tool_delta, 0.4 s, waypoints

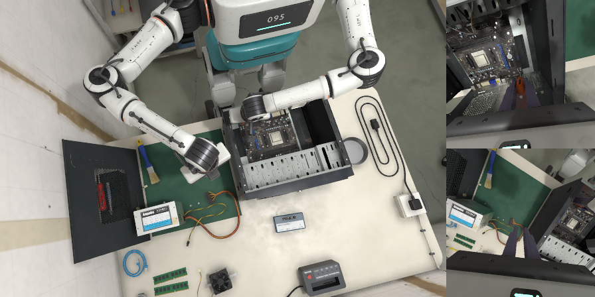R -51 819 115, 0 100 0, 83 0 56, 16. L 73 955 331, -4 98 19, -99 -2 -14, 20. Base. Camera 1802, -1 97 22, 100 1 0

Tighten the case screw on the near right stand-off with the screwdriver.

R500500500500500500500 L499499500500500500480 B500500500
